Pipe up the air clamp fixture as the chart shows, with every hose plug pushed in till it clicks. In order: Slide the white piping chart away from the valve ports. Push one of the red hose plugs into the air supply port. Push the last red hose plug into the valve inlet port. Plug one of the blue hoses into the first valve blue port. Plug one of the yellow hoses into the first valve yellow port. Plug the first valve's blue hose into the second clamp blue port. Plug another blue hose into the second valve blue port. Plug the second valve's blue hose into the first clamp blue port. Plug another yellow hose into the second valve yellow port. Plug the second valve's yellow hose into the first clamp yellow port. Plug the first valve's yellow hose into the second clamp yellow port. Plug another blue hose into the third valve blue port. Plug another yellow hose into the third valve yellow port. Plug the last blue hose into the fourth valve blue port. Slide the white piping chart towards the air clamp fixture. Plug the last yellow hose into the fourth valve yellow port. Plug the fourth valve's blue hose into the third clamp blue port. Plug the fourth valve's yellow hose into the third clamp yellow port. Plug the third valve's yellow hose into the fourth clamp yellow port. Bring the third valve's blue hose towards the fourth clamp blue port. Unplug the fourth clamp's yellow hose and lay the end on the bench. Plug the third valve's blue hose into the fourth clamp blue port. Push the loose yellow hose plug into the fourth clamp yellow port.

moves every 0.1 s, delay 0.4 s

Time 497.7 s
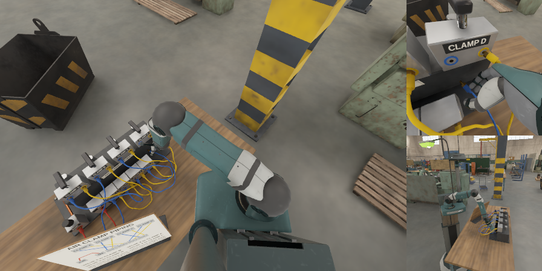C561 R423722343454582467499536593028t515525624i521568625m504568625e482592325 E503563

R488486476497499501500
R484486462
R486492471
hold
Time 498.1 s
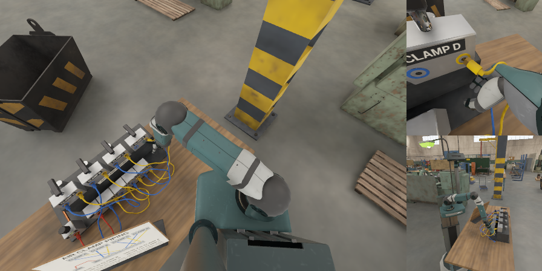C564 R424725336453581465497538592028t515525624i521568625m505567625e479590305 E503563

hold
R495498497
hold
hold
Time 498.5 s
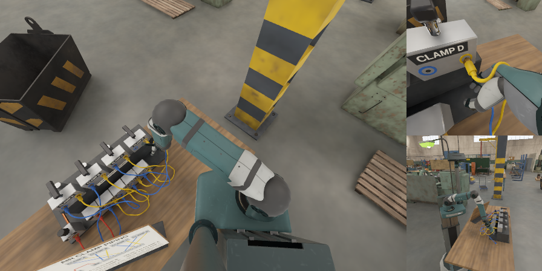C564 R421722332452580464497539592028t515525624i521568625m505568625e477588307 E503563

R497500502
hold
hold
R498499502
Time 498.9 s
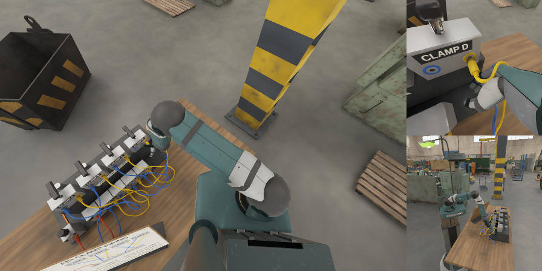C564 R420722330452580464497540592028t515525624i521568625m505568625e476588305 E503563

hold
Rt500499500
hold
hold
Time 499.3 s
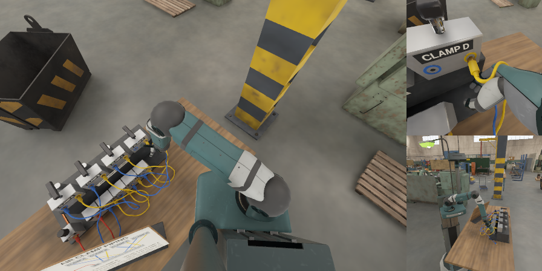C564 R420722330452580464497540592028t515525624i521568625m505568625e477588305 E503563

R498499500
R500498498
R501497497
R501497496t501501500
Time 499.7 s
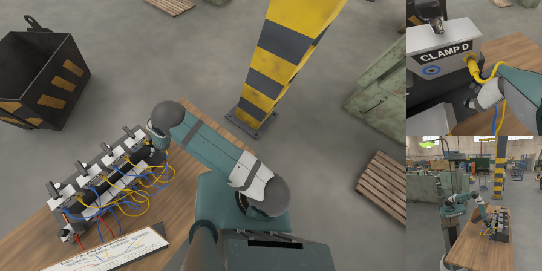C564 R421722330452580464497540592029t515525624i521568625m505568625e477588305 E503563

R501498496
R502498495t500501500
R503498495
R504498496500499499500
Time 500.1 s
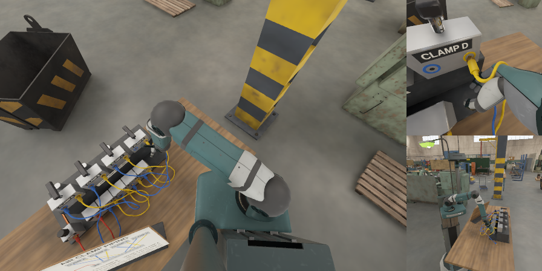C564 R421722329452580463497540592029t515524624i521568625m505568625e477587304 E503563

R504499496
R504499496
R503498496500499500500
R503498496
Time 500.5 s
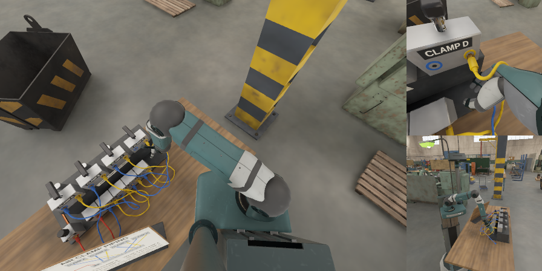C564 R422721327452580463497540591028t515525624i521568625m505568625e477586303 E503563

R504499496
R503499497
hold
hold
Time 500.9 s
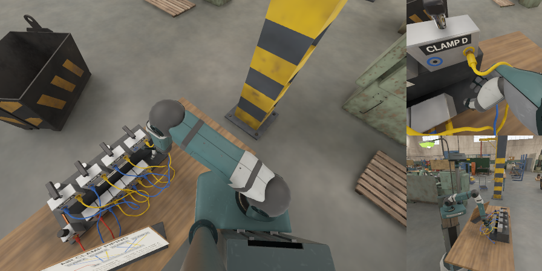C564 R424720325452580463496540591028t515525624i521568625m505568625e477585303 E503563

hold
hold
hold
R501497500500499499500
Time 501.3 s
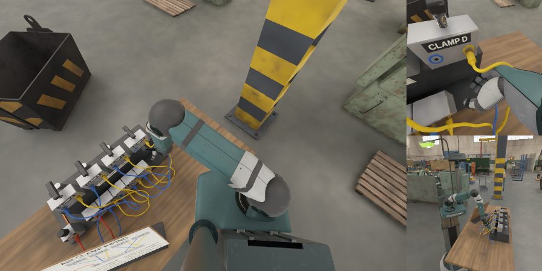C564 R425720324453580463496540591028t515525624i521568625m505568625e477584303 E503563

R502495499
R502494498
R502494498499500499500
R502494499
R502495499
R503495499500499499500
R503494498
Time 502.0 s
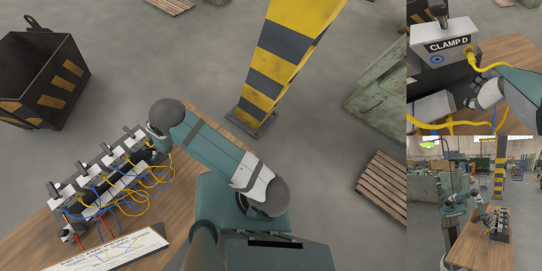C564 R425718323453580462495541591028t515525624i521568625m505568625e478582302 E503563

R502494498499500499500
R502494499
R502494499499500499500
R503494499
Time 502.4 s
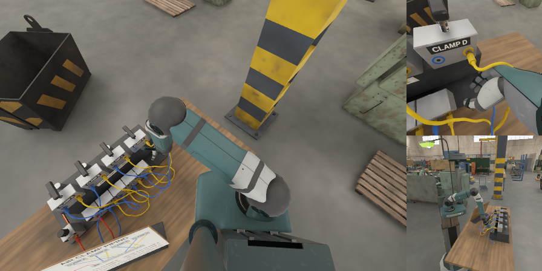C564 R426716323455580461495541591028t515525624i521568625m505568625e479580301 E503563

R503493499500500499500
R503494499
R503494498500500499500
R503494498500500499500
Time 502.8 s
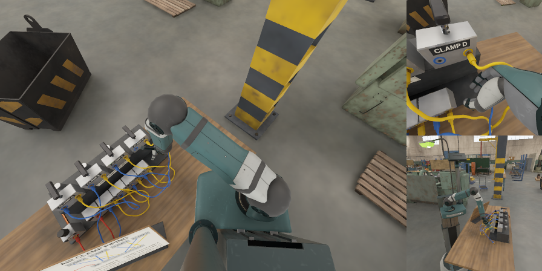C564 R427714322456580461496542591028t515525624i521568625m505568625e479577301 E503563

R503493499500500499500
R503493500
R503494500500500499500
R504494499
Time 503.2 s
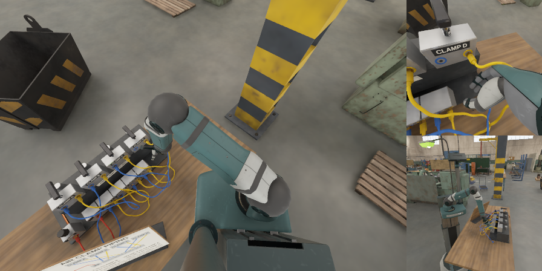C564 R428712321457581460497543590028t515525624i521568625m505568625e480575300 E503563

R504493499500500500500
R504493500500500500500
R504493500
R504493501500500499500
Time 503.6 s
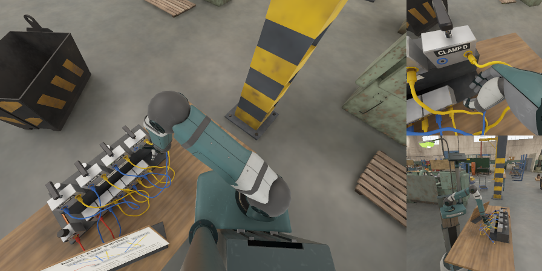C564 R429710320458581459497544590028t515525624i521568625m505568625e481573299 E503563

R504493501
R504493501500501500500
R505493500500501500500
R505493500
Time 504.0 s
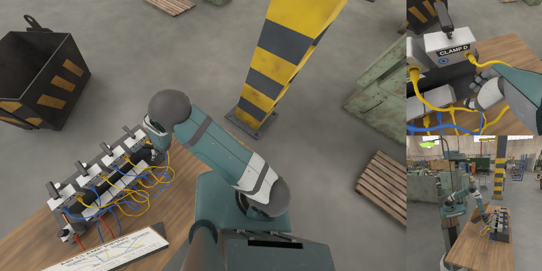C564 R429708319459581458497544590028t515525624i521568625m505568625e482571298 E503563

R505493501500500500500
R505493501500500499500
R504494501
R503496501i501500500
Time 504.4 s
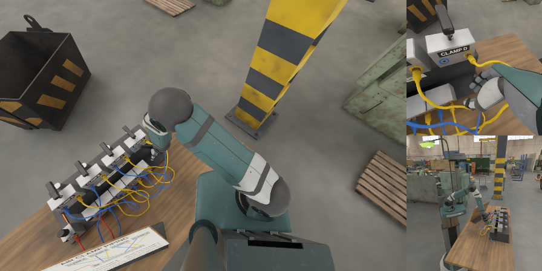C564 R430705318460581458498545589028t515525624i521568625m505568625e483568297 E503563

hold
hold
hold
R499499500500500500500
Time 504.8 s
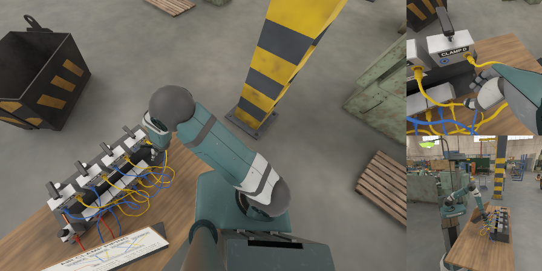C564 R431703318461582457498546589028t515525624i521568625m505568625e484567297 E503563

R496499497500499500500
R494500495501498500500
R492501494501497501500
R490501493500497500500
R490501491500497500500
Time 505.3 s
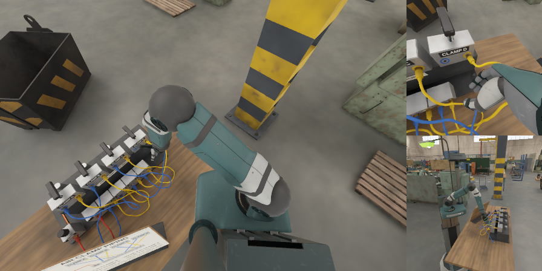C564 R430703317462582457497546589028t515525624i522568625m505568625e483567296 E503563

R490501490500497500500
R489501490500497500500
R488501490500497500500
R488501490500497500500
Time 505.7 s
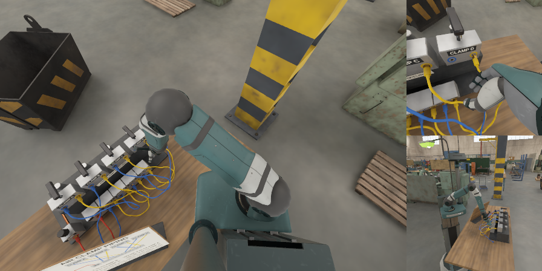C564 R426703314463582456494546589028t515525624i522568625m505568625e482568294 E503563

R489501491500497500500
R490501491
R494501494500499500500
R497500497
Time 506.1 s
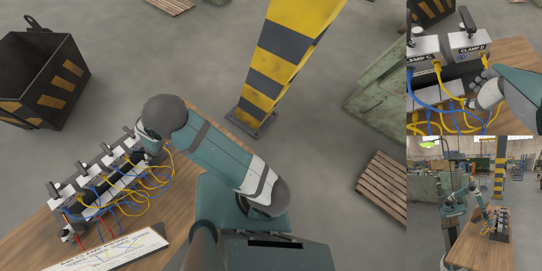C564 R422704310465582454490545588028t515525624i522568625m505568625e479569292 E503563

hold
hold
hold
hold
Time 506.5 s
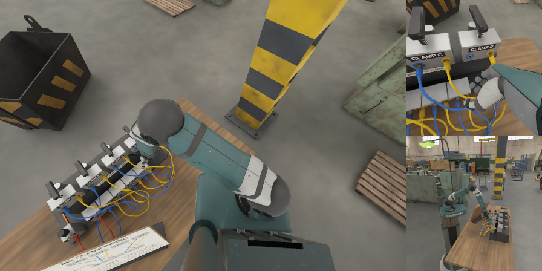C564 R419704307466582453488546588028t515525624i522568625m505568625e478570291 E503563

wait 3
R499493500498503499500
R499485501496507498500
R499476501494510497500
R499471503493513496500
R501473510492517495500
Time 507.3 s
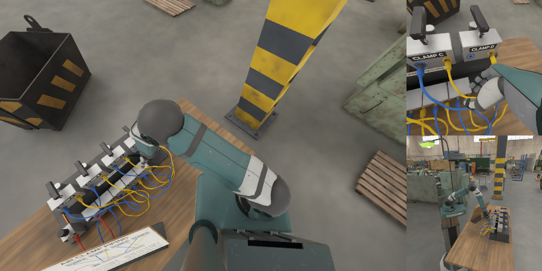C564 R418703307466581453489547588028t515525624i522568625m505568625e479569290 E503563

R503479518491521494500
R506488526492522493500
R508494531493522494500
R509498533493522494500
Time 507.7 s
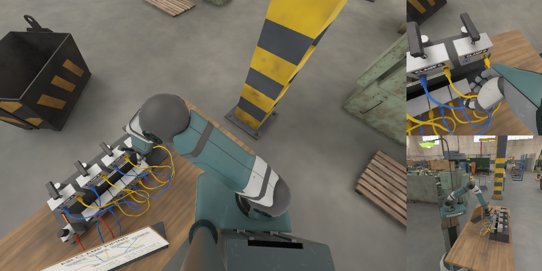C564 R418693309461579452508555583028t515525624i522568625m505568625e483563289 E503563

R509500533494521494500
R509507531495518496500
R509513529497514497500
R508519526499509499500
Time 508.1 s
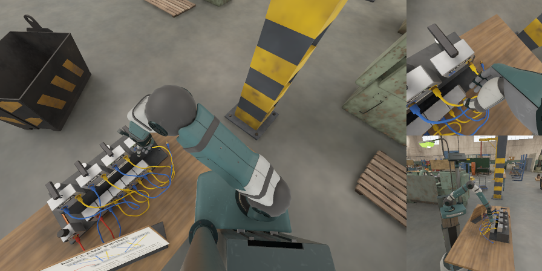C564 R420689321454578457539561569028t515525624i522568625m505568625e485563294 E503563

R507522522500506500500
R501523513
R495522504500500500500
R492518499
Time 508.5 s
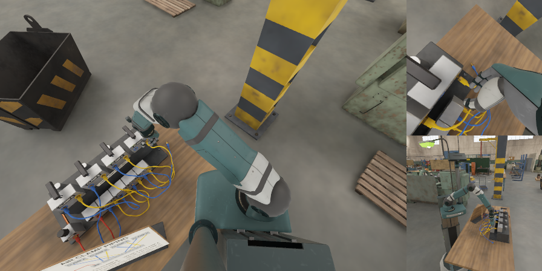C564 R423694333449578464555562556028t515525624i522568625m505568625e485569301 E503563

R493512498500499500500
R496506499
hold
hold
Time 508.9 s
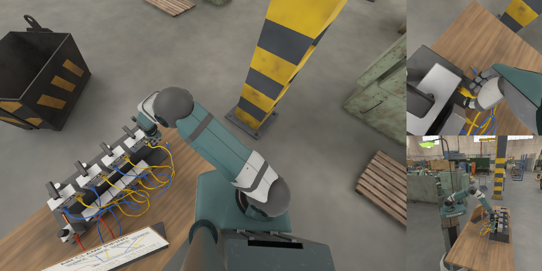C564 R422703336449578465556562555028t515525624i522568625m505568625e482577304 E503563

hold
Rt500505500i500495500m500495500
hold
Rt500505500i500495500m500495500
Rt500504500i500495500m500495500
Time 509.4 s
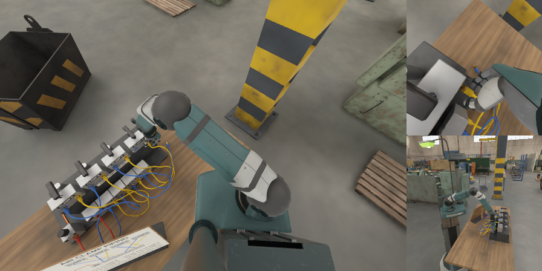C564 R421705336449578464556562555028t515525624i522568625m505568625e481578304 E503563

Rt500504500i500495500m500495500
Rt500504500i500494500m500495500
Rt500504500i499500500m500495500
Rt500499500m500495500
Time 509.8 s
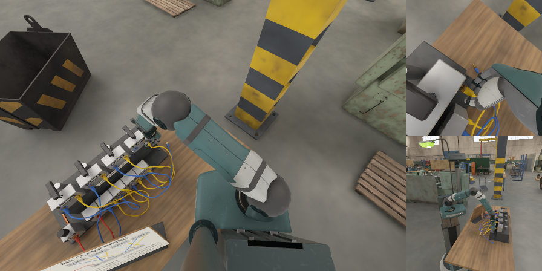C564 R421705336449578465556562555017t515531624i522563626m505562625e481578304 E503563

Rt500501499i500499499m500499499
Rt501510497i500490498m500497498
Rt502519494i499485496m500494497
Rt502525491i499482493m500492496
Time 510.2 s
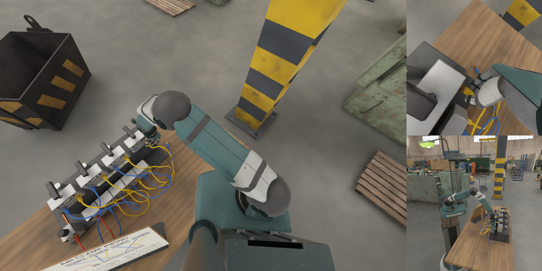C564 R421705336449578465556562555012t515533625i521562626m505558626e481578304 E503563

R499499501499499499500
R498498504498497497500
R496497506497496495500
R494496508497495495500
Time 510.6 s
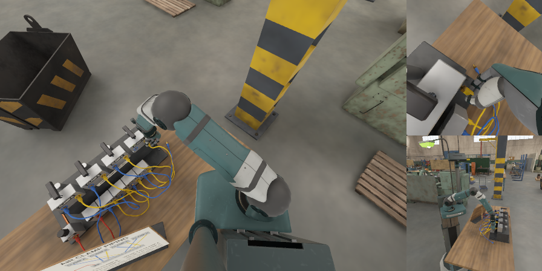C564 R421705336449578465556562555009t515534624i521559626m504556625e481578304 E503563

R493497507497496496500
R492496507
R491497507
R490497508
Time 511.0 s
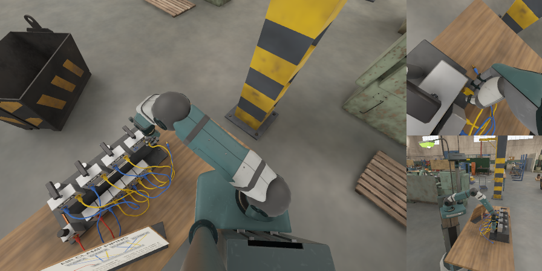C564 R420704337456580459557560556008t514534624i522559626m504557625e480581305 E503563

R490497507
R490497506
hold
hold
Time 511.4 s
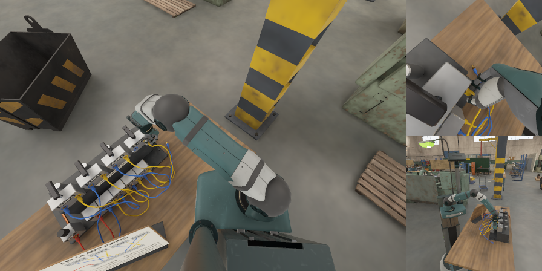C564 R419704339459580457558560556008t511535624i522559626m504558625e479584306 E503563

R496499501i498482493
R498500499t505515494i498488495m501495497
R499500499t504502499i499499498m500503499
Rt503493500i499506499m500508500
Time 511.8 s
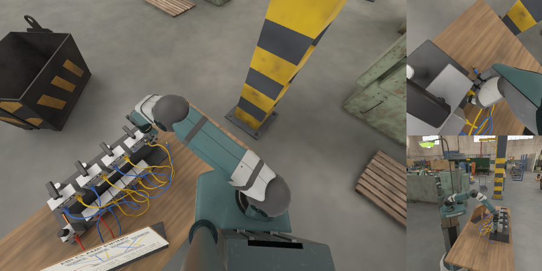C564 R418704339459580457558560556008t512536624i522560626m504558625e479584306 E503563

R499499499501499501500t503491501i500507500m500509501
R502499499502500502500t502491501i500506500m500508501
R506500497502500503500t500495500m500503500
R508501495t500499500i500501500
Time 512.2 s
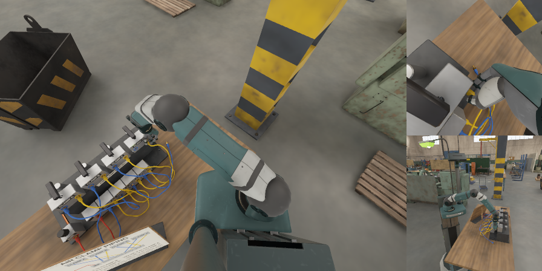C564 R419704338458580457557560556013t514534624i521562625m504561625e480583306 E503563

R506501495501500501500i500499500m500499500
hold
hold
hold
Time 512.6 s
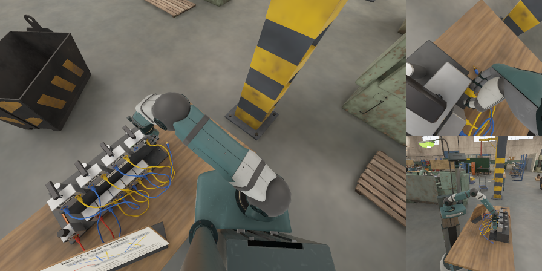C564 R420704337456580459555561558027t515526624i521568625m504568625e481580305 E503563

Rt500505500i500496500m500495500
hold
Ri500496500m500494500
Rt500504500i500496500m500494500
Rt500504500i500496500m500494500
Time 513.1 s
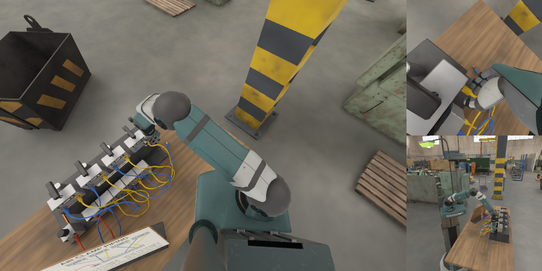C564 R421704337455579459555561558024t515527624i521566625m504566626e481580305 E503563

Rt500504500i500496500m500494500
Rt499504500i500501500m500494500
Rt499500500m500494500
Rm500493499
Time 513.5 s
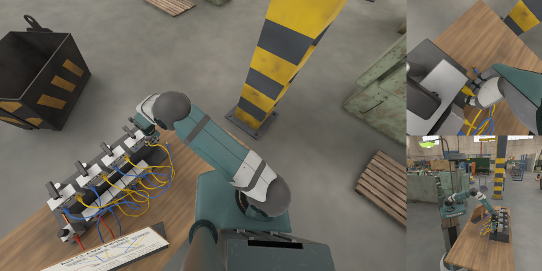C564 R421704337455579459555561558012t516533624i521561625m504558626e481580305 E503563

R500500500m500495499
Rt501511497i500494498m501495497
R499500499t502520493i499488496m501493495
Rt503526490i499485494m501491494
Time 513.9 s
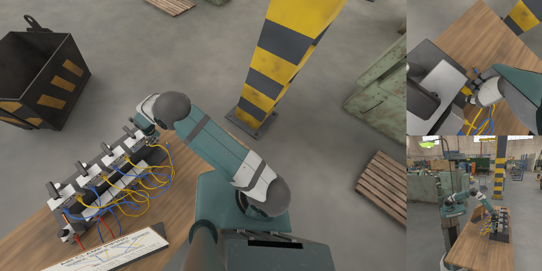C564 R421704337455579459555561558010t514533625i521562625m504554627e481580305 E503563

Ri499487495
R499499502
R497499504499500499500
R495499505498500498500
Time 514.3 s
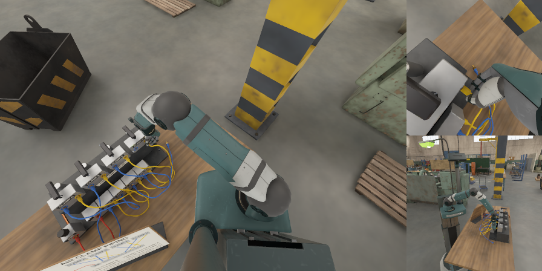C564 R421704337455579459555561558005t514537624i521559624m504554626e481580305 E503563

R494499506498501498500
R492499508499501499500t504522491
R491498508
R489498509
